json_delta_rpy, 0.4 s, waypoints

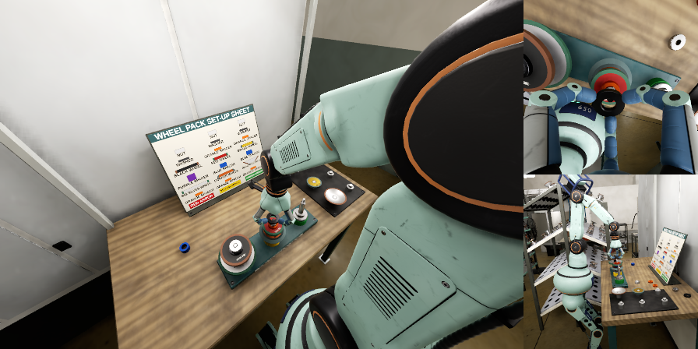R 276 -64 1017, 1 0 -100, -19 -98 0, 39, tips 0 -31 133, 23 12 132, -23 13 132. Base. Head -36 44. Camera 38 161 1536, 58 -43 -69, -59 -80 0

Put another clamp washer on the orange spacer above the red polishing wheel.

{"arm": {"position": {"x": -1.6, "y": -2.3, "z": -27.1}, "rotation": {"roll": 0.0, "pitch": 0.1, "yaw": 0.0}, "grip": 0.17, "thumb": {"thumb_x": 0.0, "thumb_y": 3.4, "thumb_z": -1.1}, "index": {"index_x": -5.4, "index_y": -2.2, "index_z": -2.2}, "middle": {"middle_x": 6.2, "middle_y": -3.0, "middle_z": -2.6}}, "base": {"forward": 0.0, "left": -0.1, "turn_left": 0.0}}
